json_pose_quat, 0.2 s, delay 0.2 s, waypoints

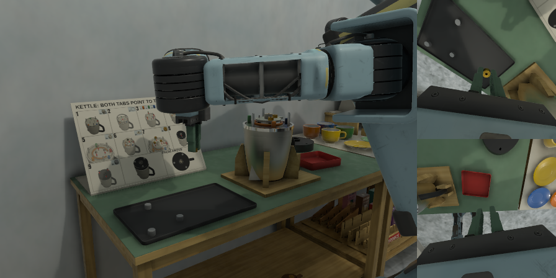R 393 -329 297, -1 0 -100, 1 -100 0, 16. L 501 280 161, -1 0 -100, 31 -95 0, 16. Base. Camera -159 874 395, 69 -68 -23, -70 -71 0
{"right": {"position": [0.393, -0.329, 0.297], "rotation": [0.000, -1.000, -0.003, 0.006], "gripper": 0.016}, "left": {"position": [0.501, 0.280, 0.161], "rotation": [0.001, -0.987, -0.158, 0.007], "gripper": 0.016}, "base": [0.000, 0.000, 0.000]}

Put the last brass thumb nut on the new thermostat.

{"left": {"position": [0.498, 0.231, 0.188], "rotation": [0.001, -0.975, -0.220, 0.007], "gripper": 0.009}}
